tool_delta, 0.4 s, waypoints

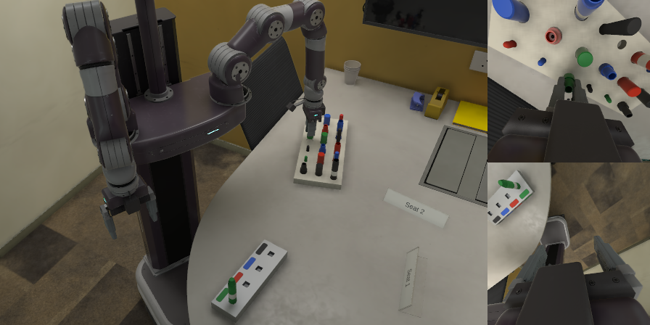R -282 866 778, 0 100 0, -84 0 -54, 94. L 239 1110 1462, 0 100 0, 15 0 -99, 18. Base. Camera 1184, -1 65 76, 100 1 0

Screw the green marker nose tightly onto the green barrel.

R501501501500500500500 L503551440500500485482 B500500500
